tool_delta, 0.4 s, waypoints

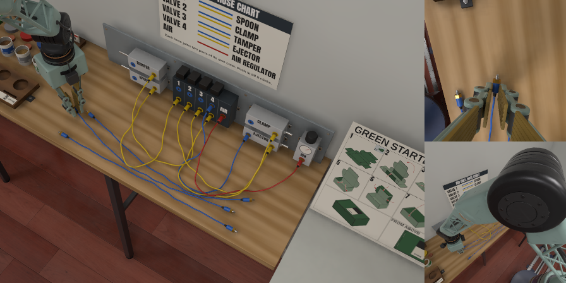R -377 1196 955, 0 100 1, 76 -1 66, 12. Base. Camera 2098, 4 82 57, 100 -5 0

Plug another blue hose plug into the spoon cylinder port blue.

R489563462501499547488 B500500500
